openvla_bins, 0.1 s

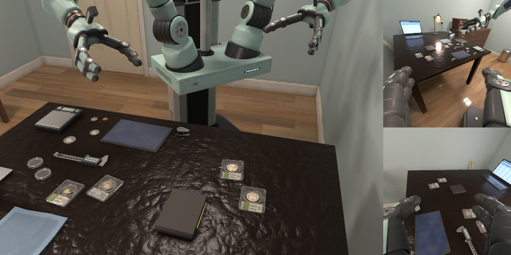R -211 -172 875, 66 71 -24, -63 34 -70, 121, tips 0 -72 177, 15 72 178, -15 72 178. L 337 -310 1080, -72 64 -27, -66 -50 56, 152, tips 0 92 177, 15 -91 178, -15 -91 178. Camera 590, -1 -83 -55

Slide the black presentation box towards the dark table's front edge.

138 142 121 130 135 133 180 128 137 129 128 120 128 128 120 128 128 128 128 128 128 128 255 128 128 128 128 128 128 128 128 128
